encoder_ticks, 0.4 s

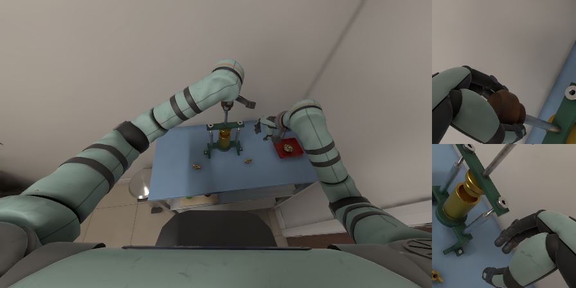R joints 24 30 -13 122 73 -113 48, 441 -180 234, 0 0 -100, 89 46 0, 29, tips 13 19 104, 20 60 105, 5 61 105. L joints 66 13 -45 95 65 -124 93, 508 -39 322, 11 9 -99, -97 22 -9, 27, tips 13 -18 104, 20 -59 105, 5 -57 105. Torso joints 345. Base. Camera 87 -1 684, 57 0 -82, 1 -100 0
2317,2389,1902,3434,2880,764,2590,29,13,19,104,20,60,105,5,61,105,2795,2200,1534,3134,2785,642,3108,27,13,-18,104,20,-59,105,5,-57,105,345,0,0,2048

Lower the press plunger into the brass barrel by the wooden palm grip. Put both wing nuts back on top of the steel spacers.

2317,2389,1902,3435,2880,763,2590,29,13,18,104,20,60,105,5,61,105,2785,2201,1526,3135,2770,656,3104,12,13,-28,102,19,-52,104,5,-53,104,345,0,0,2048
